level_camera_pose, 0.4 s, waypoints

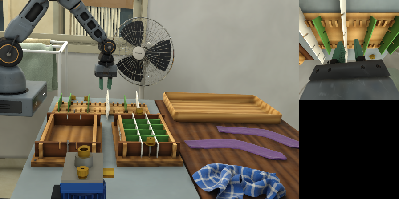R -178 436 1731, 0 100 0, -95 0 -30, 27. Base. Camera 563, 2 27 96, 100 -7 0
R455609683500600500405500470027 B500500500

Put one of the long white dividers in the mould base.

R457611690500600500401500487027
